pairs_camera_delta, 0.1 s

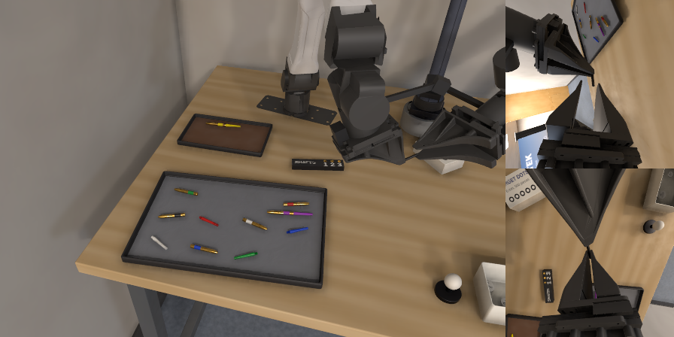R 257 -19 755, 40 74 54, 15 52 -84, 5. L 293 -34 753, -78 63 -4, 42 57 70, 26. Camera 1398, 0 -77 -64

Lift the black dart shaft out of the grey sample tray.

R: position x=+5 y=-4 z=-2 rotation rx=+0.2 ry=+1.2 rz=-1.9 grip=-4 | L: position x=+1 y=+1 z=+1 rotation rx=-1.6 ry=+1.1 rz=-0.2
